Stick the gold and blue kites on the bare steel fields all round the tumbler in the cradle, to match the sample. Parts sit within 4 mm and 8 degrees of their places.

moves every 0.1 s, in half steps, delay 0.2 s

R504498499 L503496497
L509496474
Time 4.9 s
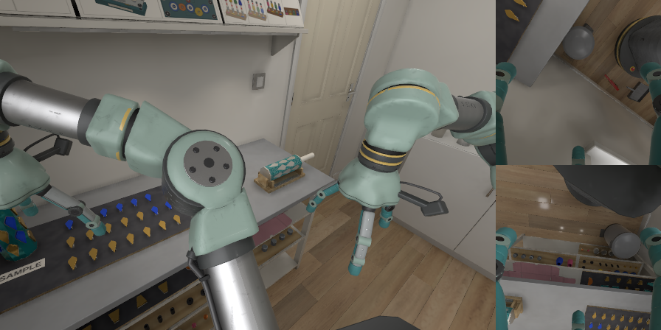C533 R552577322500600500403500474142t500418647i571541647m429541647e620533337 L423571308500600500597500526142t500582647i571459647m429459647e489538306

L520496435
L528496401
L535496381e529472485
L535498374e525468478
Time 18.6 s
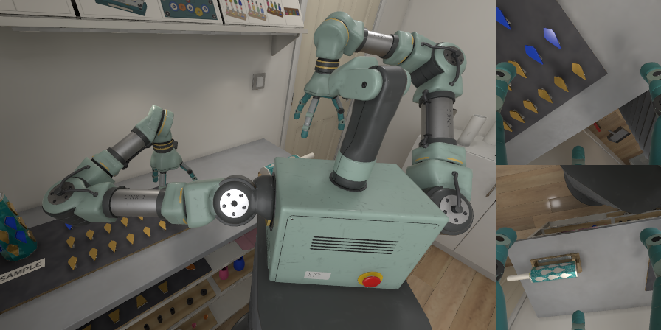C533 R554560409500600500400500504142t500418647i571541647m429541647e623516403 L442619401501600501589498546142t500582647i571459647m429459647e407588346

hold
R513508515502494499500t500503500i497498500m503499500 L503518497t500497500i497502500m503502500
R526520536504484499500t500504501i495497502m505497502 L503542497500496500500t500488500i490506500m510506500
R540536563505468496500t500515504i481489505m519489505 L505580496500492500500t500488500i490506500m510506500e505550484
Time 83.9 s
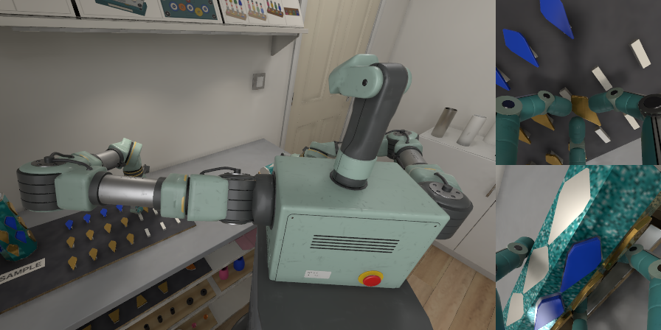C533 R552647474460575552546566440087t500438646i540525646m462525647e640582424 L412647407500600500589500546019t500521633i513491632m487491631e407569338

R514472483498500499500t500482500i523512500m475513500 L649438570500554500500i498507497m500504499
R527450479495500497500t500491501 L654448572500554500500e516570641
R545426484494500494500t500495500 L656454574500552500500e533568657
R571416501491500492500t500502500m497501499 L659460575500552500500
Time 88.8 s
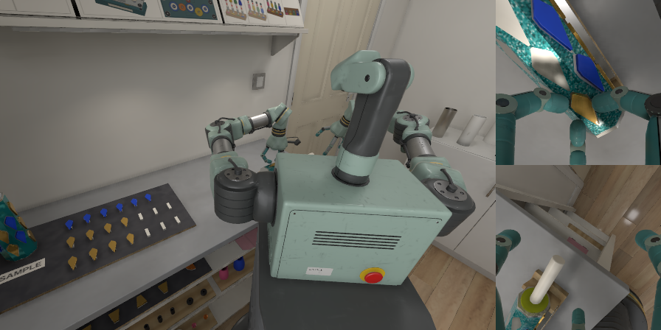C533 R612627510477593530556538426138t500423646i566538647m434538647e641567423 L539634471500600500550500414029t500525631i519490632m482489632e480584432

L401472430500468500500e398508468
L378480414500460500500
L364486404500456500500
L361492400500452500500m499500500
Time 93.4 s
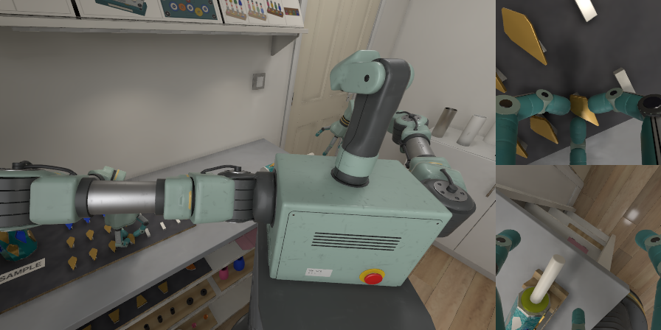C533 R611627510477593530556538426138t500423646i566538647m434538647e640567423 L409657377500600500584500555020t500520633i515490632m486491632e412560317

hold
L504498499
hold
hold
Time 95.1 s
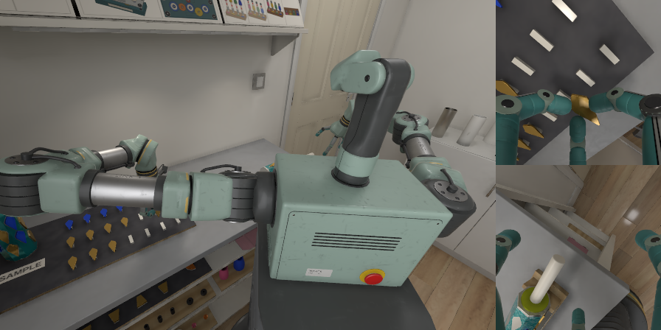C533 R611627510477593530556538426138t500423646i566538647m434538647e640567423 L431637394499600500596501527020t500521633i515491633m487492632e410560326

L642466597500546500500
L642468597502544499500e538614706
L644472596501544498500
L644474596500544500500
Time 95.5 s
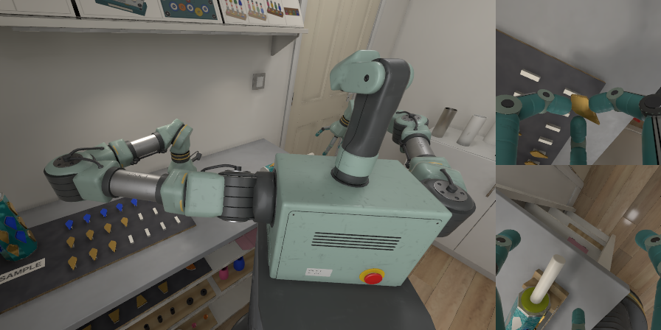C533 R611627510477593530556538426138t500423646i566538647m434538647e641567423 L453631410499600500600501501020t500521633i515491633m486492633e407575353

L646476595500546500500
L647478597500546500500
L645482598500546500500e616486661
L645484598500546500500
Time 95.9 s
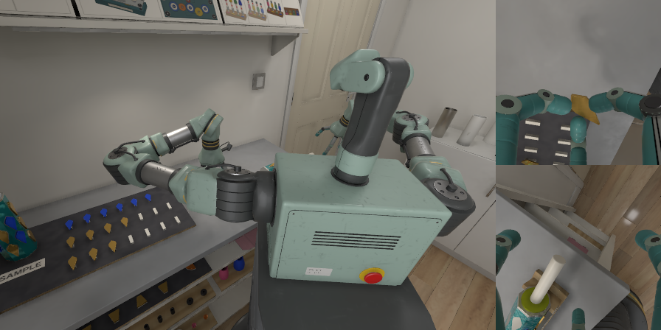C533 R611627510477593530556538426138t500423646i566538647m434538647e641567423 L476628426500600500597500476020t500521633i515491633m486492633e418588385

L643488599502546501500
L645488598502546499500
L644492596502546499500
L642494597502546499500e646484589
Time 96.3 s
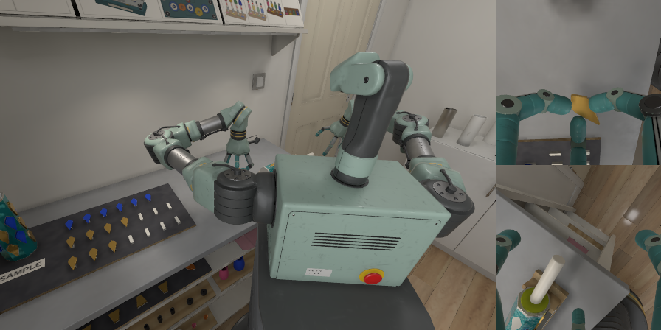C533 R611627510477593530556538426138t500423646i566538647m434538647e641567423 L499626443500600499588500452020t500521633i515491633m486492633e437585410

L642498597502546499500
L643502599502546499500
L643510599502546499500
L638514596502544499500
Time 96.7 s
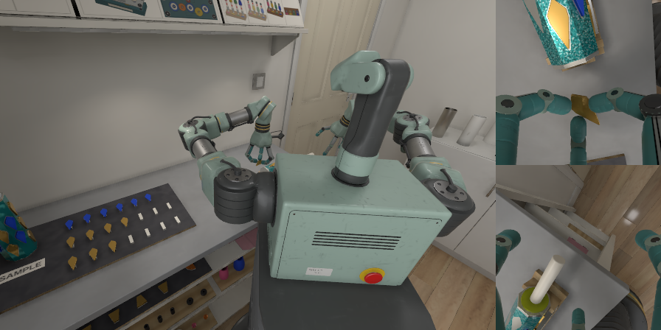C533 R611627510477593530556538426138t500423646i566538647m434538647e641567423 L522625460500600499573500431020t500521633i515491633m486492633e459581425

L624524584501540498500
L601530570503536497500
R498496494 L563526543
L530516522
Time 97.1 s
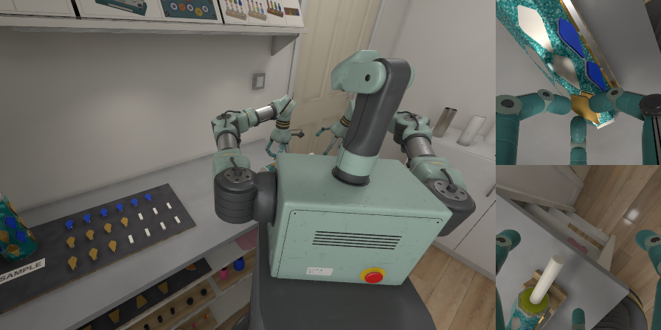C533 R612627510477593530556538426138t500423646i566538647m434538647e641567423 L544628475499600499554499416020t500521633i515491633m486492633e485578433

L506506506502504499500
hold
hold
hold
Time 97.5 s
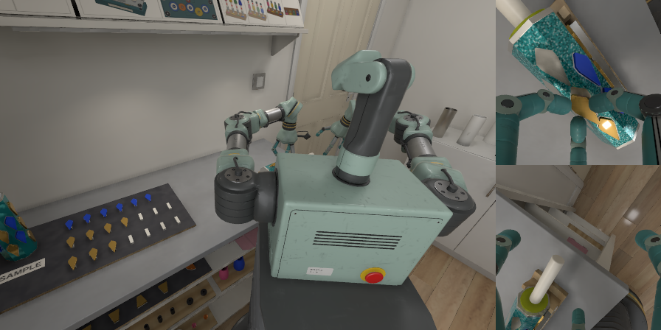C533 R612627510477593530556538426138t500423646i566538647m434538647e641566423 L550631480500600500547500412020t500521633i515491633m486492633e496578434

L499510496
L497522497
L497530497e503530497
L497528497e506528498
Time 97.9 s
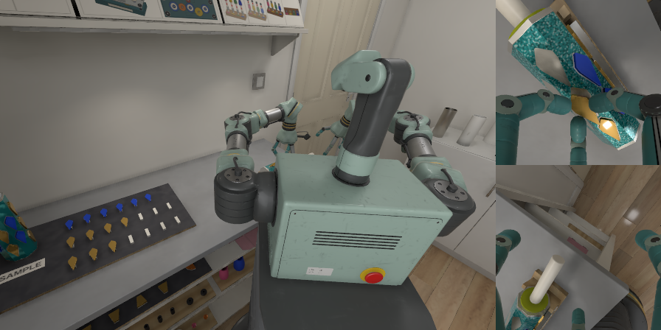C533 R612627510477593530556538426138t500423646i566538647m434538647e641566423 L551632480500600500547500412020t500521633i515491633m486492633e496578434

L497520497e506522498
Le506514498
hold
L498508499500500500500
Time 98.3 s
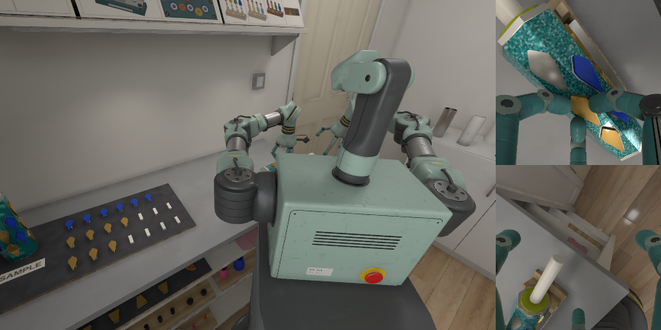C533 R612627510477593530556538426138t500423646i566538647m434538647e641566423 L550635479500600500547500412020t500521632i515491632m486492633e496582434

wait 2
L497506497t500497498i498503499m501502499
L497504497t500499500i499500500m501500500
L497500497t500502500i501499500m499499500
L498494499t500503501i503499500m497499500
L498486499t500505501i504498500m496498500
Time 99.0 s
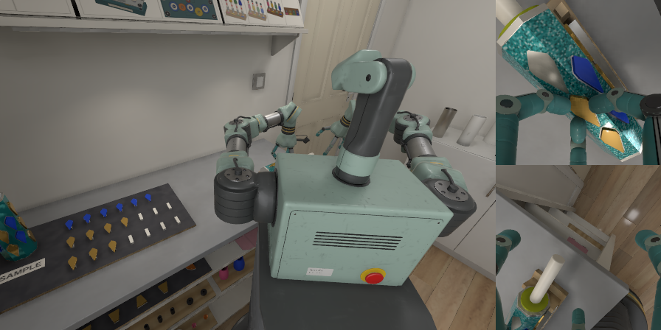C533 R612627510477593530556538426138t500423646i566538647m434538647e641567423 L550636479500600500547500412021t500521631i515491633m486492633e496583434

L494478495t500508500i508495500m489494500
L481470487500496500500t500507500i508495500m490494500
L459466475500492500500t500504500m493496500
L425468458500480500500
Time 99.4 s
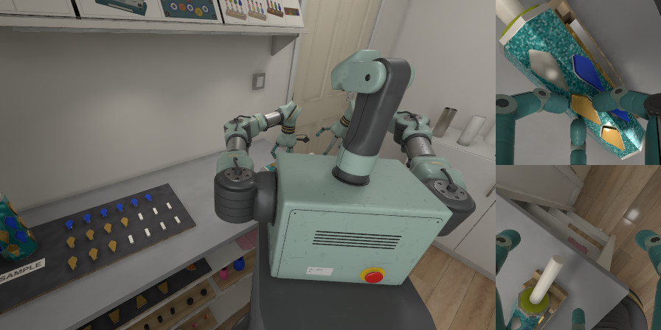C533 R612627510477593530556538426138t500423646i566538647m434538647e641566423 L550635480500600500547500412031t500526632i519489633m482489633e496582434

L392472441500470500500i502500500
L365480428499462498500i501500500e353516470
L352486420499458498500e347520459
L347492417498454501500e347526444
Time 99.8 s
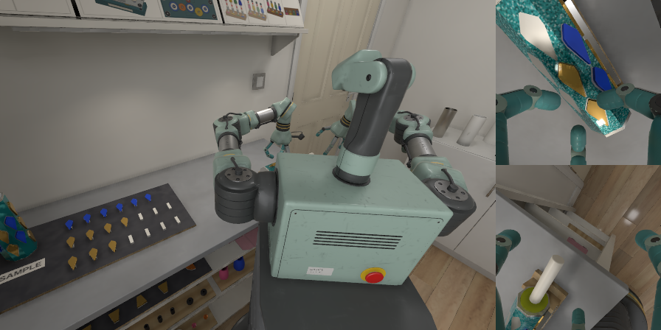C533 R612627510477593530556538426138t500423646i566538647m434538647e641566423 L541630474500600501555501416043t500530632i525485633m475485633e484580433

L347496415498454501500
L347498415498454501500
L346502413498454501500
L346504413498454501500
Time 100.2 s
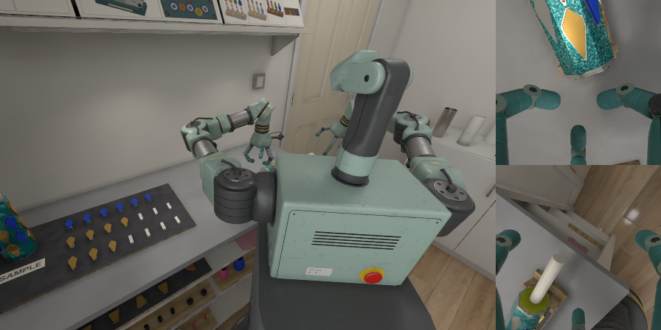C533 R611627510477593530556538426138t500423646i566538647m434538647e641566423 L517628462501600501573500432043t500530632i525485633m475485633e458583425

L347506415498454501500e377514391
L347508415498454501500e384512381
L347510415498454501500e394510371
L349510416498454501500
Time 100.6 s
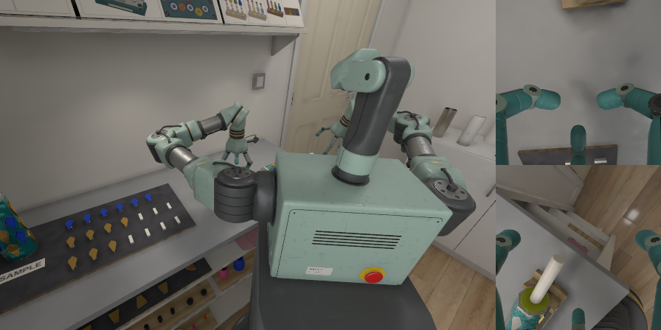C533 R611627510477593530556538426138t500423646i566538647m434538647e641566423 L492629448501600501588500453043t500530632i525485633m475485633e435585408

L349512416499454502500
L349514416499454502500
L351516416501456502500
L351518416500456500500
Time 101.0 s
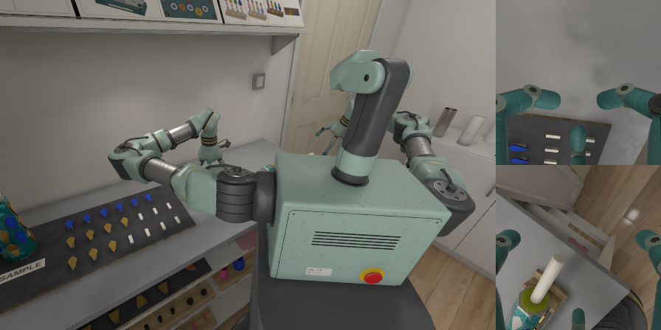C533 R611627510477593530556538426138t500423646i566538647m434538647e641567423 L467631435501600500597499477043t500530632i525485633m475485633e418586386

L351520416500456500500
L351522416500454500500
L352526418501454502500
L352530418501454502500
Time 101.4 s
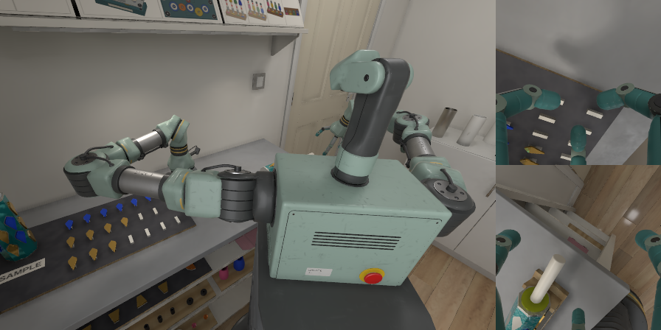C533 R611627510477593530556538426138t500423646i566538647m434538647e641567423 L443635421501600500600499502043t500530632i525485633m475485633e408579359

L354536419501454502500e503456407
L355546421500454500500
L362556423500456500500
L384568435500458500500
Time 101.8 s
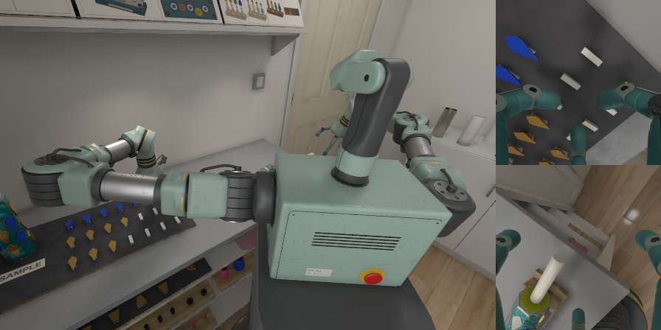C533 R611627510477593530556538426138t500423646i566538647m434538647e641567423 L419640408500600500596500527043t500530632i525485633m475485633e407569339

L413574447501464502500
L448556468
L476530482501488502500
hold
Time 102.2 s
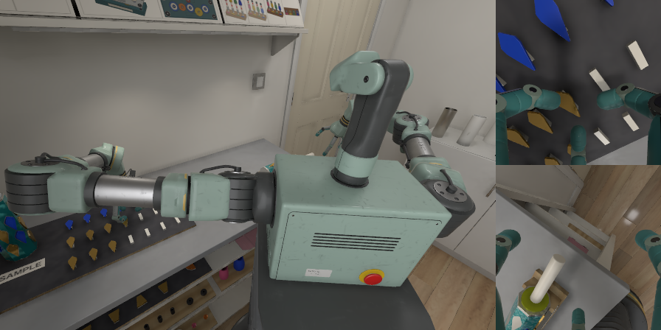C533 R611627510477593530556538426138t500423646i566538647m434538647e641567423 L399651398501600500587499549043t500530632i525485633m475485633e408566332

hold
hold
L501502498t500495501i496502500m504502500
L501508498499498502500t500494501m505503500
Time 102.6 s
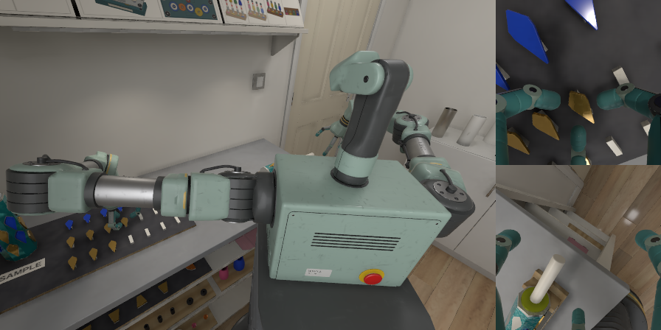C533 R611627510477593530556538426138t500423646i566538647m434538647e641567423 L395655396500600500584499554043t500530632i525485633m475485633e408567332

L502508499t500495500i496503500
Lt500496500i496503500m505503500
Lt500497500i496503500m505503500
Lt500497500i496502500m505503500
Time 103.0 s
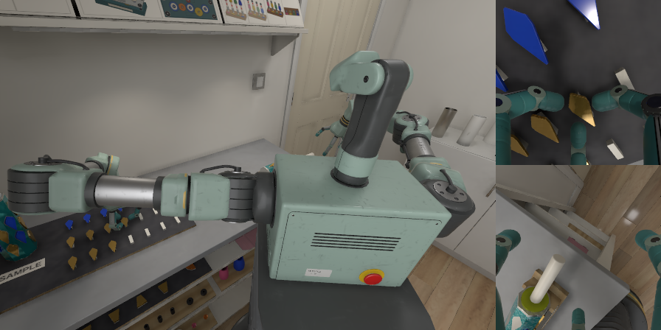C533 R611627510477593530556538426138t500423646i566538647m434538647e641567423 L395656396500600500584500555033t500524633i522488633m479488633e408567333

Lt500497500i495502500m505503500
Lt500496500i495502500m505503500
Lt500496500i496503500m500500499
Lt500496500i500501500m499500499
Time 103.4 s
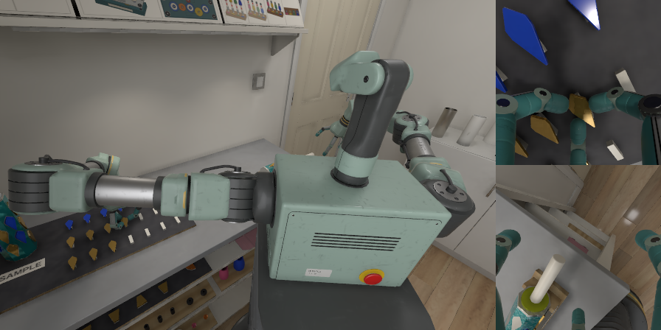C533 R611627510477593530556538426138t500423646i566538647m434538647e641567423 L395657396499600500584501555023t500521633i517490633m484490634e408567333

Lt500499498i497502497m504503497
Lt500498497i495504496m507505496
hold
Lt500497498m505504497
Lt500495498m504504498
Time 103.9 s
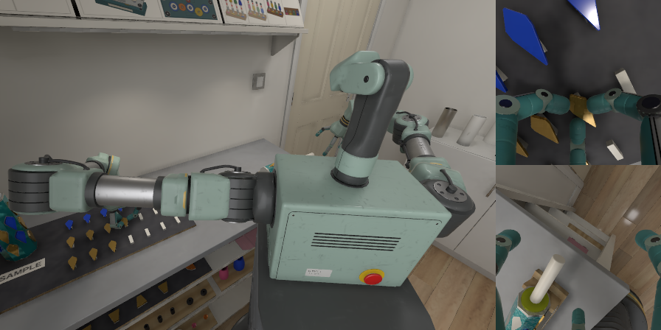C533 R611627510477593530556538426138t500423646i566538647m434538647e641567423 L395657396499600500584501555021t500520633i515490633m485491633e408567333

Lm503504498
L506486498500502500500
L511464503500506500500t500494497
L534438515500514500500i497504498
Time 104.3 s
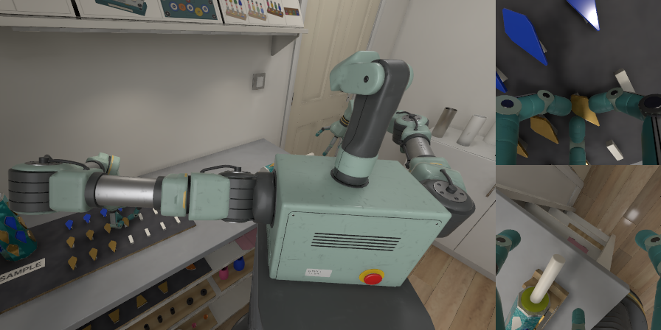C533 R611627510477593530556538426138t500423646i566538647m434538647e641567423 L395657396499600500584501555019t500521633i514491632m487491632e408567333

L565418535502524499500t500494496m503505498e499500504
L599414551500532500500
L624420565500538500500i497505497
L637432573500540500500m503506497
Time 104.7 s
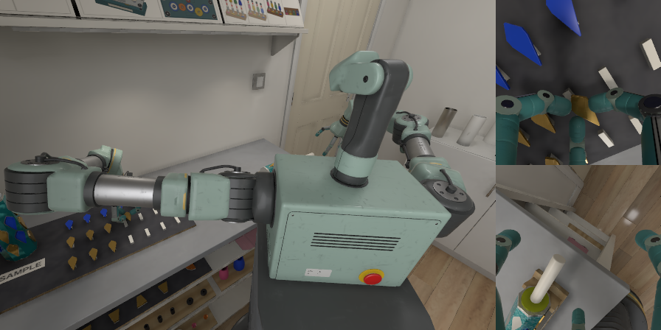C533 R611627510477593530556538426138t500423646i566538647m434538647e641567423 L400649398500600500587500549019t500521633i514491632m487491633e408566332

L645444577500542500500i496505497
L649452578500542500500
L651458577500542500500t500493496i497505497
L654462579500542500500
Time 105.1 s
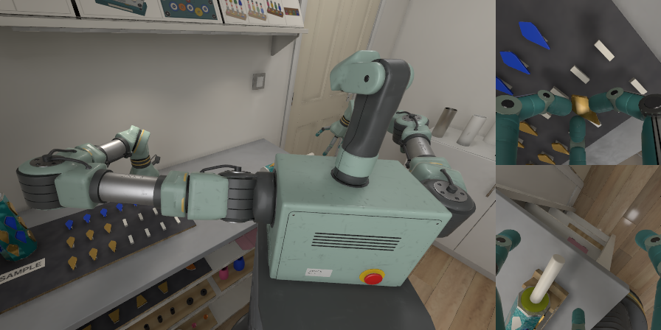C533 R611627510477593530556538426138t500423646i566538647m434538647e641567423 L420638410499600500596501529019t500521633i514491632m487492633e407570341

L654466581499542498500e534570661
L656470580499542498500
L657474582500542500500
L656476580500542500500
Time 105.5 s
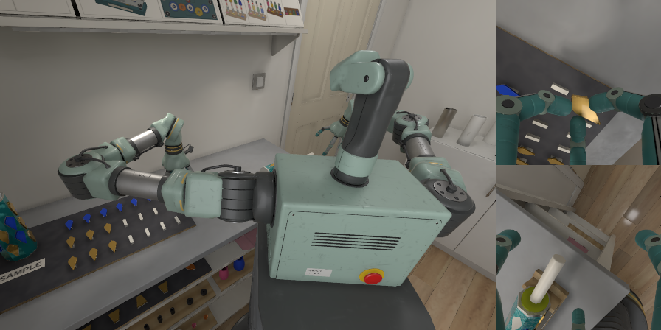C533 R611627510477593530556538426138t500423646i566538647m434538647e641567423 L444632423499600500600501506019t500521633i514491632m487492633e409581363

L654478581502542499500
L654480581502542499500
L656482580502542499500t500493495i498506498m502505498
L656484580500542500500e622480634
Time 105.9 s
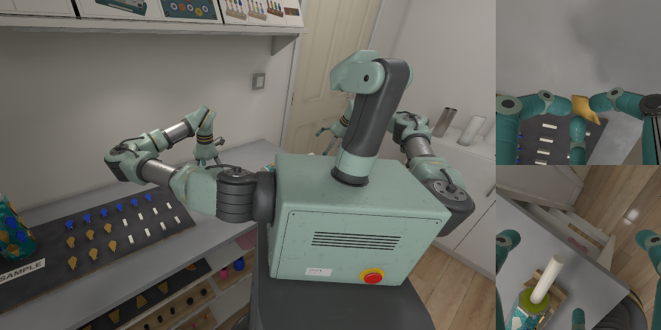C533 R611627510477593530556538426138t500423646i566538647m434538647e641567423 L469628437500600500598500482019t500521633i514491632m487492633e420586389

L657486582500542500500
L657488582502542499500
L656490580502542499500
L654494581502542499500
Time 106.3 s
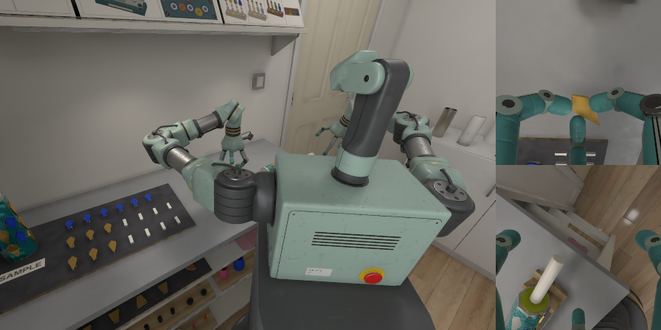C533 R611627510477593530556538426138t500423646i566538647m434538647e641567423 L494626451500600499591500459019t500521633i514492632m487492633e438584412

L654496581502542499500
L654498581502542499500e668484564
Re489506505 L654500581502542499500e676486551
L650504580502542499500
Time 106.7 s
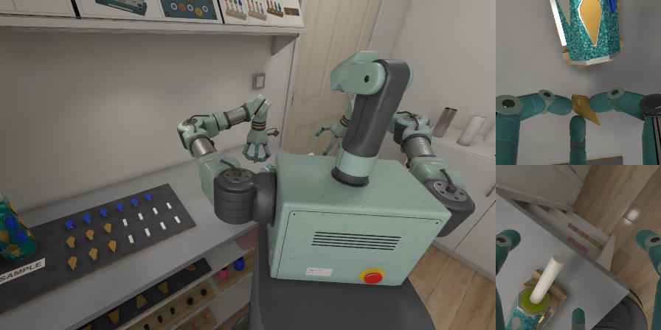C533 R611627510477593530556538426138t500423646i566538647m434538647e641567423 L519625465500600499579500439019t500521633i514492632m487492633e462580427

L644508575502540499500
L632514569501538498500
L612520558503532497500
L592526549504528499500
